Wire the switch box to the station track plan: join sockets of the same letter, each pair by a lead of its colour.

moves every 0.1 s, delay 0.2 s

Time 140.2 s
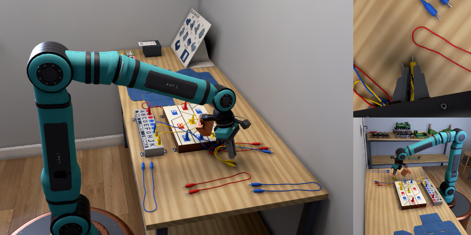C531 R549689500525596485449500414008

R507520493
R503515496500501500493
hold
hold
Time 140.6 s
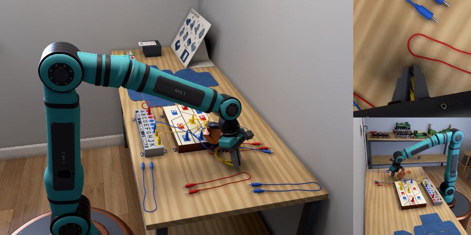C531 R553697497523596482439500421008

R500501500
hold
R498500497
R496499494
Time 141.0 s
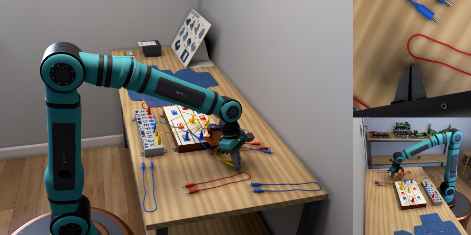C531 R553698496523596482439500421002

R494499490
R492499487
R492499487
R493500488500500499510
